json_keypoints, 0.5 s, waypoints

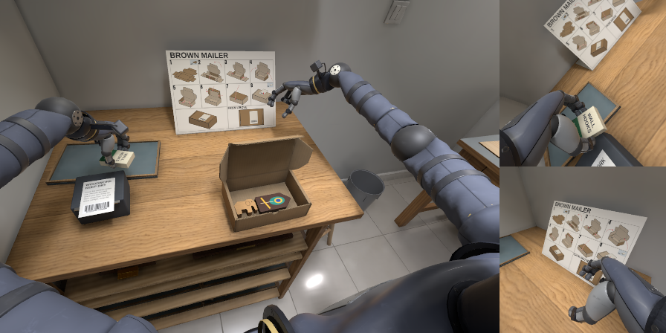R 757 -148 993, -14 54 -83, 96 29 3, 63, tips 15 8 124, 24 86 125, 6 85 125, -10 40 66, -21 39 60. L 645 372 947, 0 1 -100, -94 33 0, 45, tips 15 -14 124, 24 -74 125, 6 -74 125, -10 -42 56, -22 -42 51. Base. Camera 75 212 1437, 66 -28 -70, -28 -95 11
{"right": {"points": [773.3, -213.2, 1092.6, 717.3, -160.4, 991.7, 796.4, -136.3, 994.2], "thumb": [15.2, 7.8, 124.1], "index": [23.8, 85.9, 125.4], "middle": [5.9, 85.2, 125.1], "ring": [-10.1, 40.3, 66.0], "little": [-21.2, 39.0, 59.8]}, "left": {"points": [645.0, 371.3, 1066.6, 614.8, 382.7, 946.6, 676.1, 361.1, 946.7], "thumb": [14.7, -14.0, 124.4], "index": [24.1, -73.9, 125.2], "middle": [6.1, -74.1, 125.2], "ring": [-10.5, -42.3, 56.3], "little": [-21.9, -41.5, 51.4]}, "base": [0.0, 0.0, 0.000]}

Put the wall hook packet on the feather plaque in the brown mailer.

{"right": {"points": [773.5, -213.2, 1092.6, 717.5, -160.5, 991.7, 796.7, -136.4, 994.3], "thumb": [15.1, 8.0, 124.2], "index": [23.6, 86.1, 125.4], "middle": [5.9, 85.4, 125.1], "ring": [-10.1, 40.4, 66.1], "little": [-20.9, 39.0, 59.6]}, "left": {"points": [495.4, 235.4, 1061.4, 470.2, 236.7, 941.4, 520.7, 232.8, 941.4], "thumb": [16.1, -26.2, 123.1], "index": [23.5, -67.7, 124.2], "middle": [6.5, -68.1, 124.2], "ring": [-10.7, -42.6, 56.0], "little": [-21.2, -40.7, 52.0]}, "base": [0.1, 0.0, 0.001]}
